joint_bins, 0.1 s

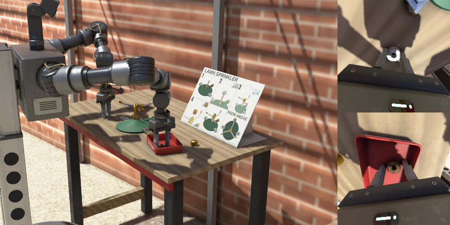R joints 110 49 -126 110 -67 5 -135, 479 -375 860, 0 0 -100, -97 -23 0, 48. L joints 106 16 -117 128 -63 -1 149, 394 136 856, 0 1 -100, -76 -65 0, 34. Torso joints 675. Base. Camera -283 -2043 1619, 41 86 -32, 90 -43 0

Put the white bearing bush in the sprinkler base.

132 128 129 130 125 131 129 111 133 129 131 131 127 134 130 0 128 128 128 128
